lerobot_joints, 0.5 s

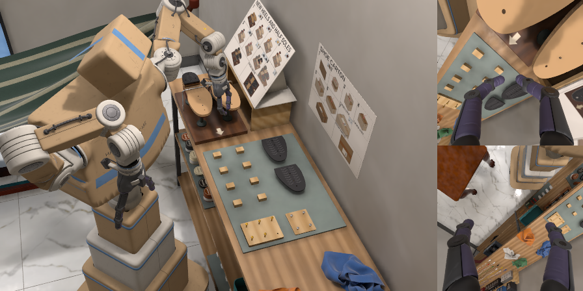R joints 160 30 -117 115 -77 58 77, 279 -238 500, 0 0 -100, 0 100 0, 126, tips 0 -74 146, 0 74 147. L joints 75 127 -102 132 -52 -12 8, 122 535 179, 22 3 -97, -13 99 1, 19, tips 0 18 146, 0 -18 146. Torso joints 595. Base. Camera 897 -883 1619, -35 61 -72, 86 51 1
{"right_j1.pos": 160.1, "right_j2.pos": 29.6, "right_j3.pos": -117.5, "right_j4.pos": 115.2, "right_j5.pos": -77.2, "right_j6.pos": 57.7, "right_j7.pos": 77.0, "right_grip.pos": 100, "right_thumb_x.pos": 0.0, "right_thumb_y.pos": -74.4, "right_thumb_z.pos": 146.1, "right_index_x.pos": 0.0, "right_index_y.pos": 73.7, "right_index_z.pos": 146.7, "left_j1.pos": 74.8, "left_j2.pos": 126.6, "left_j3.pos": -102.1, "left_j4.pos": 132.3, "left_j5.pos": -52.3, "left_j6.pos": -11.5, "left_j7.pos": 7.6, "left_grip.pos": 15, "left_thumb_x.pos": 0.0, "left_thumb_y.pos": 18.2, "left_thumb_z.pos": 146.3, "left_index_x.pos": 0.0, "left_index_y.pos": -17.5, "left_index_z.pos": 146.5, "t1.pos": 595.1, "forward.pos": 0.0, "left.pos": 0.0, "turn_left.pos": 0.0}

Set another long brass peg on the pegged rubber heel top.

{"right_j1.pos": 160.3, "right_j2.pos": 29.6, "right_j3.pos": -117.5, "right_j4.pos": 115.1, "right_j5.pos": -77.4, "right_j6.pos": 57.9, "right_j7.pos": 76.8, "right_grip.pos": 100, "right_thumb_x.pos": 0.0, "right_thumb_y.pos": -74.4, "right_thumb_z.pos": 146.1, "right_index_x.pos": 0.0, "right_index_y.pos": 73.6, "right_index_z.pos": 146.8, "left_j1.pos": 74.2, "left_j2.pos": 99.4, "left_j3.pos": -101.8, "left_j4.pos": 136.3, "left_j5.pos": -55.1, "left_j6.pos": -25.5, "left_j7.pos": 30.7, "left_grip.pos": 15, "left_thumb_x.pos": 0.0, "left_thumb_y.pos": 18.4, "left_thumb_z.pos": 146.3, "left_index_x.pos": 0.0, "left_index_y.pos": -18.2, "left_index_z.pos": 147.3, "t1.pos": 594.2, "forward.pos": 0.0, "left.pos": 0.0, "turn_left.pos": 0.0}
